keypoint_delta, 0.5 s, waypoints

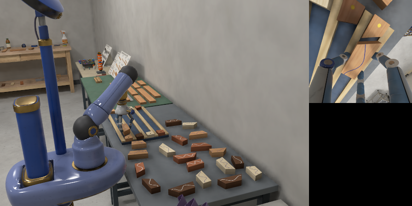R -216 738 1755, 1 100 -1, -95 0 -31, 59, tips 0 -38 151, 32 19 151, -32 19 151. Base. Camera 807, -1 32 95, 100 3 0

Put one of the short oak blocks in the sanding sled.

R499503490486500497515500505t500505499i498497499m502497500 B500500500
